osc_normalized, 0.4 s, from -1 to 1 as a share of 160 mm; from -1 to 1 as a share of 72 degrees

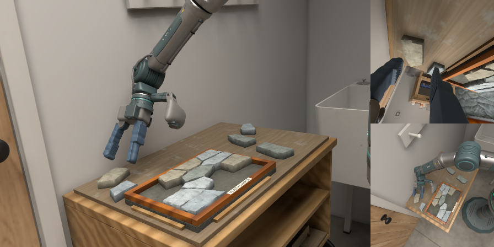R 678 297 78, -18 58 -79, -97 -23 6, 63. Base. Camera 2 836 397, 63 -72 -27, -77 -64 -9

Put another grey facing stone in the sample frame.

[0.119, 0.001, -0.023, 0.004, -0.007, -0.003, -0.40, 0.000, 0.000, 0.000]
